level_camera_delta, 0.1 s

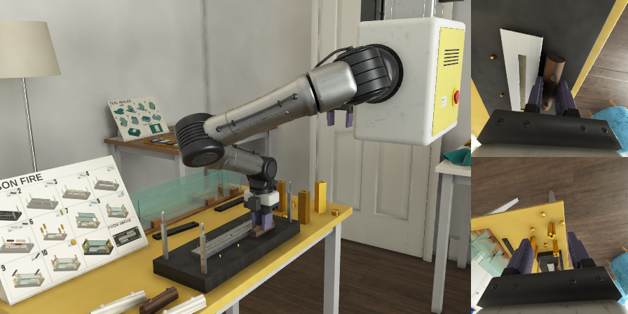R 375 260 1606, 0 100 0, 79 0 -61, 60. L 67 501 1246, 1 100 0, 80 0 -60, 23. Base. Camera 1369, -1 23 97, 100 3 0

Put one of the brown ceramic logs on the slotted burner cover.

R500500500500500500500 L500500500500500500513 B500500500
